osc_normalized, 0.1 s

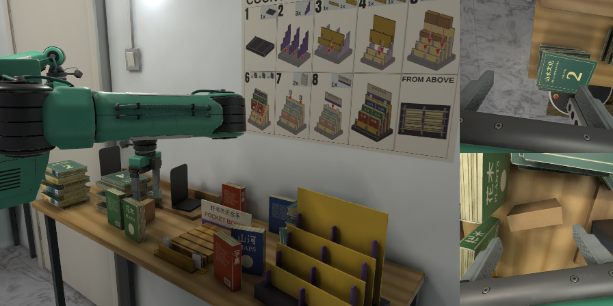R 483 15 887, -2 1 -100, 93 36 -2, 94. L 442 491 1095, 1 0 -100, 0 -100 0, 110. Base. Camera -147 -945 1283, 70 67 -24, 69 -73 -1

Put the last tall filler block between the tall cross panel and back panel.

[0.002, -0.006, -0.033, -0.002, 0.002, 0.015, -0.72, 0.000, 0.000, 0.000, 0.000, 0.000, 0.000, -1.00, 0.000, 0.000, 0.000]
